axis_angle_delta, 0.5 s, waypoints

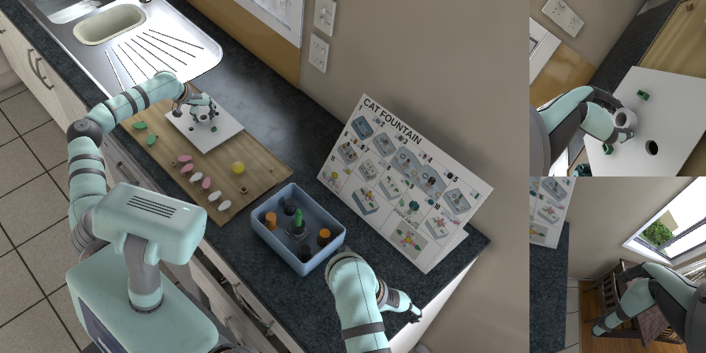R 365 -361 285, 0 0 -100, 64 -77 0, 81, tips 13 -10 103, 18 89 104, 3 90 105. L 604 477 42, 0 0 -100, -94 34 0, 30, tips 12 -17 105, 21 -60 105, 5 -60 105. Base. Camera -83 -455 1269, 43 41 -80, 69 -72 0

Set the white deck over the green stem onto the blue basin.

right position: 0.0 -0.1 0.0
left position: -1.3 -6.2 4.4; gripper: 1.5; thumb: 0.3 -2.5 -0.7; index: -0.2 1.3 -0.3; middle: 0.0 1.1 -0.3
base: 0.0 0.0 0.0
